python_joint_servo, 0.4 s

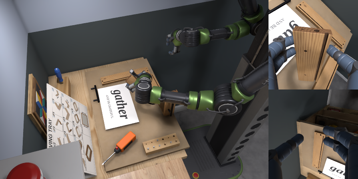R joints 2 -44 136 -64 -79 -95, 226 -381 1076, 11 -41 -91, -13 90 -42, 35, tips 0 -27 145, 12 26 146, -12 26 146. L joints -29 18 71 71 -84 46, 498 -215 1051, 19 -71 -68, -81 -51 30, 53, tips 0 32 144, 12 -38 146, -12 -38 147. Torso joints 827. Base. Camera 709 565 1951, -17 -62 -77, -96 29 -3
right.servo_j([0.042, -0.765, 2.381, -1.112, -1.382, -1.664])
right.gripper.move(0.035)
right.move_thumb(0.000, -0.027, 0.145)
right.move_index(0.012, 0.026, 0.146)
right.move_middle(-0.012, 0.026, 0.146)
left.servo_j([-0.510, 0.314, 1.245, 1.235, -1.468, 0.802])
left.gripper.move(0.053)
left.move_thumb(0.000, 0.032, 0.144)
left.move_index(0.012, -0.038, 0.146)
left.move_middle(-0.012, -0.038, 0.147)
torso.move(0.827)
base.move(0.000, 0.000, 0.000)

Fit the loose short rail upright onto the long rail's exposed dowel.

left.servo_j([-0.662, 0.325, 1.164, 1.353, -1.406, 0.437])
left.gripper.move(0.038)
left.move_thumb(0.000, -0.004, 0.129)
left.move_index(0.012, -0.005, 0.138)
left.move_middle(-0.012, -0.001, 0.135)
